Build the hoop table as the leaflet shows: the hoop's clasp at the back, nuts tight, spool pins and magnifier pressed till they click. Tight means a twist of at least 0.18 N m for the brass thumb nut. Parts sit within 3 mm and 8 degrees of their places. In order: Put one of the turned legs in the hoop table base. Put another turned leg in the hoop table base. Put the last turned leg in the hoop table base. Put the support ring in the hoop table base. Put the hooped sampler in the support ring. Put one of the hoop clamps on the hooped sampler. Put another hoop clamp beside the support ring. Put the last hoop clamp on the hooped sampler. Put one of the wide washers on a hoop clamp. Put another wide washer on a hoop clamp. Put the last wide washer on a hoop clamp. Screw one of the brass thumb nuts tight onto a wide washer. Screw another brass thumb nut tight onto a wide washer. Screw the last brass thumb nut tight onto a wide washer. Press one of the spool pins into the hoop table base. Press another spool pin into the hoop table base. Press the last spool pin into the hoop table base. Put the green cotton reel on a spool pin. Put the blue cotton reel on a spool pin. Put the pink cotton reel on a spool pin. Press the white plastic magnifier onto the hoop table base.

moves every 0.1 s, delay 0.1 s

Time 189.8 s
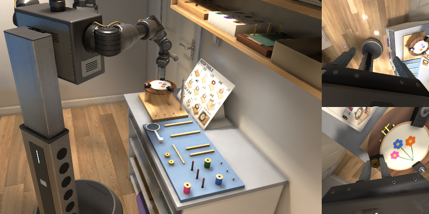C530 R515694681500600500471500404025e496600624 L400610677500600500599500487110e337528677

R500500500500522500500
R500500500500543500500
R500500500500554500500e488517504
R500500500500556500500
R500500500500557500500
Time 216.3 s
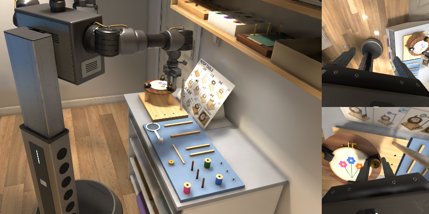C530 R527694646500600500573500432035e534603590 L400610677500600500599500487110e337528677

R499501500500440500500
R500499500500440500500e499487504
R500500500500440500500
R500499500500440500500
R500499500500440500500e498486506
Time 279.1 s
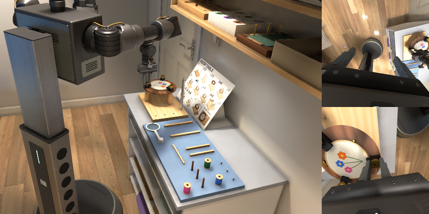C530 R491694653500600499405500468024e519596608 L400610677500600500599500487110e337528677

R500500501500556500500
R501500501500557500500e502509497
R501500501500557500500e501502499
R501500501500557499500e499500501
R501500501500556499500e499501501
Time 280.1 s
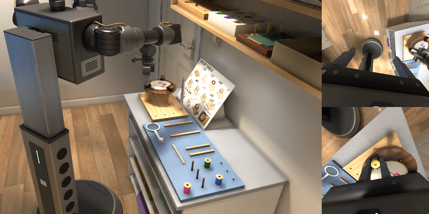C530 R490695653499600500516500599024e521602607 L399610677500600500599500487110e337528677

R501500500500556500500
R501500500500556500500e499498502
R501500500500556500500
R501500500500556500500e499496501
R501500500500557500500
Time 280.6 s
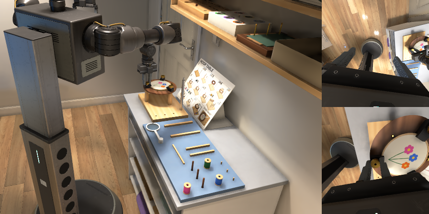C530 R490695653500600501593500538024e521602607 L400610677500600500599500487110e337528677

R501500500500544500500e500501500
R501500500500523500500
hold
hold
hold
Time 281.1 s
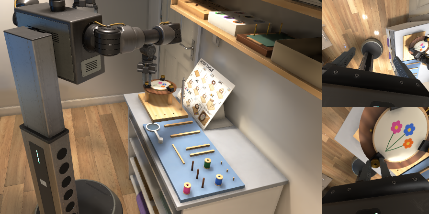C530 R490695653500600500597500477024e521602607 L399610677500600500599500487110e337528677

R500500500500500500510
hold
hold
hold
R500500499500487500500
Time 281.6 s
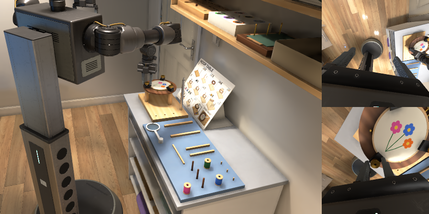C530 R491695654500600500597500477034e521602607 L400610677500600500599500487110e337528677

R500500500500465500500
R500499500500449500500
R500500500500445500500e497486505
R499500500500444500500
R499499500500443500500
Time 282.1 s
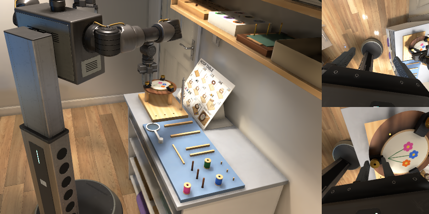C530 R491695654500600500588500547034e520598608 L400610677500600500599500487110e337528677

R500499499500443500500
R500500499500443500500e495485505
R500500500500444500500
R500500500500443500500
R500500500500444500500
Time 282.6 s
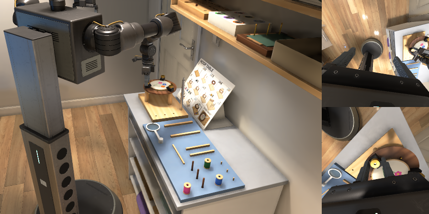C530 R491695653500600500504500600034e518591610 L400610677500600500599500487110e337528677

R500499500500443500500
R500499500500443500500e496493503
R500500499501443500500e501498499
R500500499501443500500e501499499
R501499500500444500500e500499500
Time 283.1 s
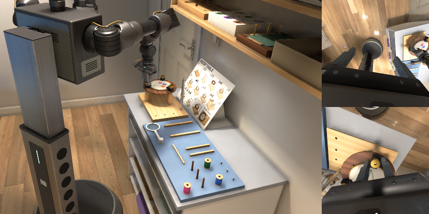C530 R490695653500600500416500555034e516587611 L399610677500600500599500487110e337528677

R500500500500444500500e500500500
R500500501500444500500e500501500
R500500500500444500500e500500500
R500499500500443500500e500501500
R500500500500443500500
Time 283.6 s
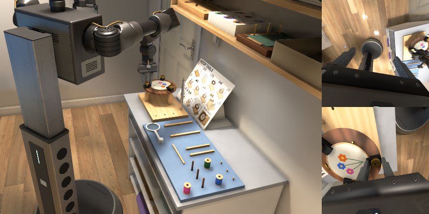C530 R491695653500600500410500457034e516587611 L400610677500600500599500487110e337528677

R500500500500443500500e500500500
R500500500500444500500e500502500
R500500499500444500500e500502500
R500500500500443500500
R500500500500443500500
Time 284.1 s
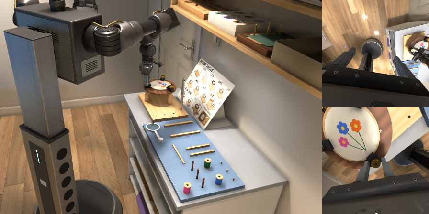C530 R491695653500600500490500400034e515587612 L400610677500600500599500487110e337528677

R500500500500455500500
R500499500500478500500
R500499500
hold
hold
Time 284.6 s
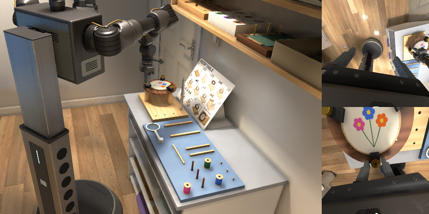C530 R491694654500600500541500409034e513584613 L399610677500600500599500487110e337528677

R500500499500500500466
hold
R500500500
hold
hold
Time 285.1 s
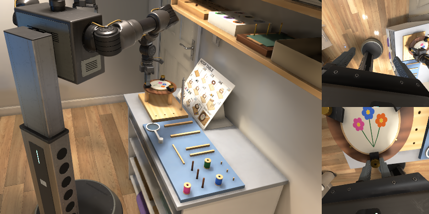C530 R491695653500600500541500409024e514584613 L400610677500600500599500487110e337528677

hold
R500500500500512500500
R500500500500534500500
R500500500500551500500
R500500500500556500500
R500500500500556500500
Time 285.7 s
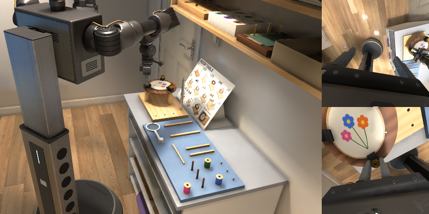C530 R491695653500600500490500401024e515587612 L400610677500600500599500487110e337528677

R500500500500557500500
R500500501500557500500
R500500501500557500500
R500500501500557500500
R500500501500557500500e503509496
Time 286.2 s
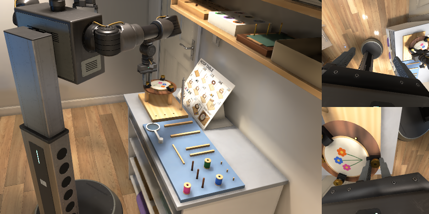C530 R490695653500600499409500458024e518594609 L400610677500600500599500487110e337528677

R500500501501557500500
R500500501501557500500
R501500501500556500500
R501500501500557500500
R501500501501557500500e501502499
